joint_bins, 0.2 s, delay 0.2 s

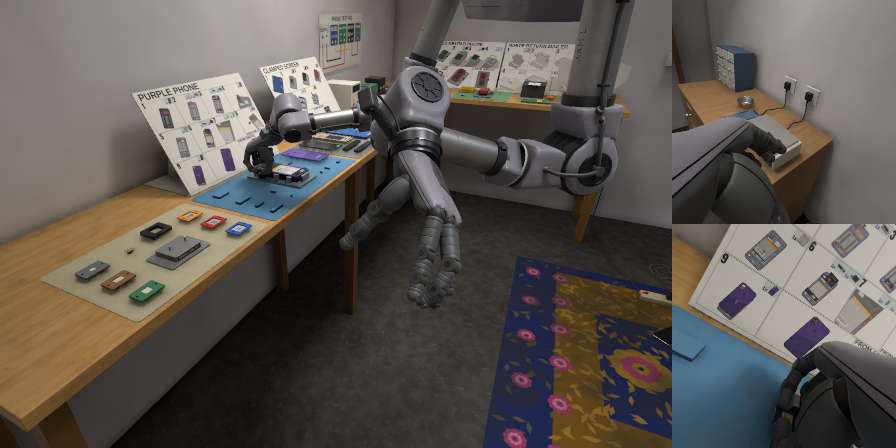R joints 11 2 73 -26 -58 56, 535 -350 24, 4 4 -100, 70 -71 0, 3, tips 15 33 108, 22 57 110, 5 44 63, -12 42 56, -28 40 51. L joints -9 3 116 -46 -91 126, 386 430 206, 60 28 -75, 47 -88 5, 96, tips 15 12 123, 26 -105 124, 5 -106 125, -16 -106 122, -40 -102 103. Torso joints 781. Base. Camera 497 785 457, -14 -87 -48, -99 17 -1

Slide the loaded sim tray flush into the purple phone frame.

128 129 128 129 128 128 0 128 128 128 128 128 128 128 128 128 128 128 128 128 128 128 128 128 128 128 128 128 255 128 128 128 128 128 128 128 128 128 128 128 128 128 128 128 128 128 128 128
